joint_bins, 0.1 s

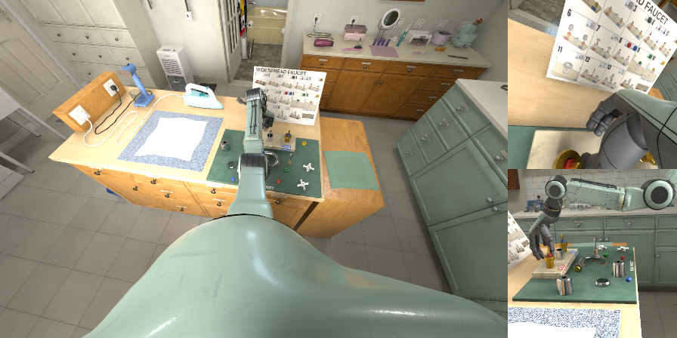R joints 12 52 52 -16 -83 39, 812 -185 78, -12 15 -98, 61 -77 -19, 40, tips 17 30 148, 30 89 150, 8 89 150, -14 49 80. Torso joints 654. Camera 100 -14 762, 55 -10 -83, -18 -98 0

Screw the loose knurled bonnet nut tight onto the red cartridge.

126 126 132 127 126 129 104 128 127 128 128 128 128 128 128 128 128 128 128 128
